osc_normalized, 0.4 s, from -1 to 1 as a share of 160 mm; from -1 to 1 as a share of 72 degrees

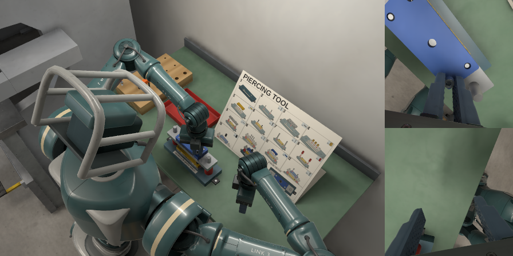R 302 -250 153, 1 0 -100, -92 -40 0, 66. L 350 -10 131, 1 0 -100, 51 -86 0, 12. Base. Camera -148 -455 1160, 44 41 -80, 66 -75 -2

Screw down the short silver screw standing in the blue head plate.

[0.000, 0.000, 0.000, 0.000, 0.000, 0.000, -0.20, 0.000, 0.000, 0.000, 0.004, 0.002, -0.655, 1.00, 0.000, 0.000, 0.000]
